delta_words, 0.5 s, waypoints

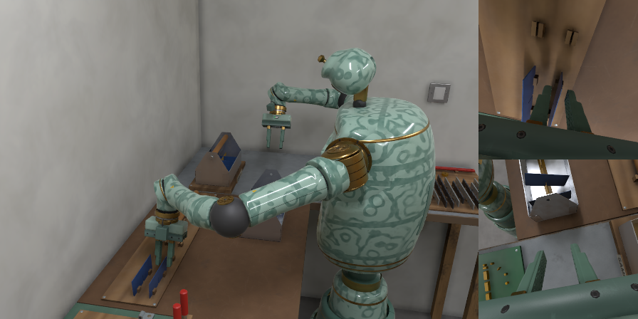R 145 595 1668, -9 88 -47, -98 1 20, 38. L -206 742 1088, -9 98 -20, 98 4 -20, 22. Base. Camera 786, 0 37 93, 100 -1 0

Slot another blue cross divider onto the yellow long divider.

R right 0 L up 1 tipaway 0 close 22 B500500500
